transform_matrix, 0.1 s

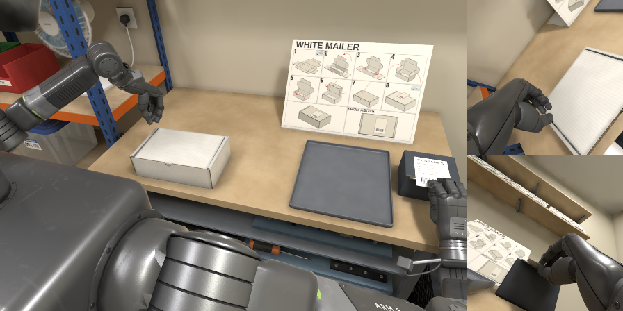R 539 -548 925, 98 15 -14, 13 2 99, 0, tips 15 43 124, 21 53 125, 4 54 126, -12 53 122, -28 50 109. L 544 207 1003, -13 4 -99, -94 31 14, 5, tips 15 -37 124, 21 -57 125, 4 -57 126, -12 -57 122, -27 -60 109. Base. Camera -103 -316 1470, 72 31 -62, 34 -94 -7
right matrix: -0.156 0.135 0.979 0.539 0.988 0.024 0.154 -0.548 -0.002 0.991 -0.137 0.925; gripper: 0.000; thumb: 0.015 0.043 0.124; index: 0.021 0.053 0.125; middle: 0.004 0.054 0.126; ring: -0.012 0.053 0.122; little: -0.028 0.050 0.109
left matrix: -0.315 -0.940 -0.130 0.544 -0.949 0.312 0.044 0.207 -0.001 0.137 -0.991 1.003; gripper: 0.005; thumb: 0.015 -0.037 0.124; index: 0.021 -0.057 0.125; middle: 0.004 -0.057 0.126; ring: -0.012 -0.057 0.122; little: -0.027 -0.060 0.109
base: 0.000 0.000 0.000

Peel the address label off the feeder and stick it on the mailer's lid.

right matrix: -0.157 0.136 0.978 0.539 0.988 0.020 0.155 -0.548 0.001 0.990 -0.138 0.940; thumb: 0.017 0.059 0.118; index: 0.020 0.047 0.122; middle: 0.004 0.048 0.123; ring: -0.012 0.050 0.121
left matrix: -0.313 -0.941 -0.129 0.544 -0.950 0.310 0.045 0.207 -0.002 0.136 -0.991 1.003; middle: 0.004 -0.057 0.125; ring: -0.012 -0.058 0.122
